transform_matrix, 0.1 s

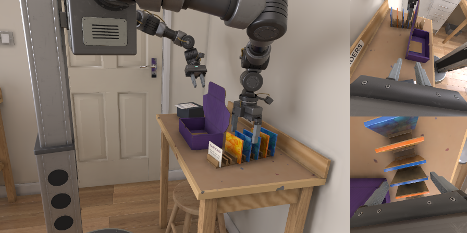R 544 -195 901, 0 0 -100, 5 -100 0, 110. L 574 238 1010, -13 -75 -65, -99 17 0, 35. Base. Camera -64 -917 1260, 38 87 -31, 92 -39 4
right matrix: 0.999 0.045 0.000 0.544 0.045 -0.999 0.002 -0.195 0.001 -0.002 -1.000 0.901; gripper: 0.110
left matrix: -0.111 -0.986 -0.126 0.574 -0.638 0.168 -0.751 0.238 0.762 -0.002 -0.648 1.010; gripper: 0.035
base: 0.000 0.000 0.000

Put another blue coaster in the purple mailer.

right matrix: 0.999 0.037 0.000 0.544 0.037 -0.999 0.002 -0.195 0.000 -0.002 -1.000 0.901; gripper: 0.091
left matrix: -0.111 -0.986 -0.126 0.574 -0.638 0.168 -0.751 0.239 0.762 -0.003 -0.648 1.010
